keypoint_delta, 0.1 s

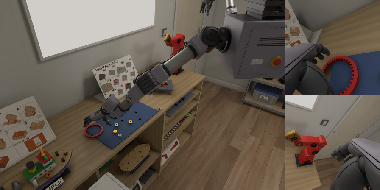R 451 247 1479, 0 100 0, -7 0 100, 96, tips 15 -12 123, 26 105 124, 5 106 125, -16 106 122, -40 102 103. L -282 829 922, -2 100 0, 99 2 -11, 96, tips 15 30 114, 28 -122 114, 5 -124 114, -18 -123 111, -43 -118 91. Base. Camera 891, 0 54 84, 100 0 0

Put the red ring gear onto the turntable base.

R500500500501499501501499501 L501500501500501501500501501t500500500i500500500r499500500l500500500 B470532478
